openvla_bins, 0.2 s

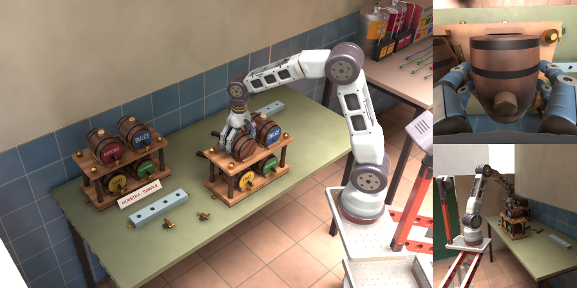R 84 -12 1747, 0 78 63, -77 40 -50, 109, tips 19 -63 147, 18 62 147, -18 62 147, -18 -63 147. Base. Camera 1329, 0 -78 -63

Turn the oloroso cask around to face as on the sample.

128 128 128 128 128 128 193 128 134 128 128 123 128 128 122 128 128 134 128 128 128 128
